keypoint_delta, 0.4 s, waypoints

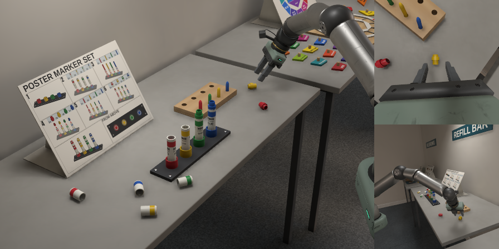R 265 871 1855, -51 86 3, -14 -11 98, 45. Base. Camera 1712, -1 51 86, 100 1 0

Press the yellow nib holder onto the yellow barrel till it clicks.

R515517509469475483478489485 B500500500
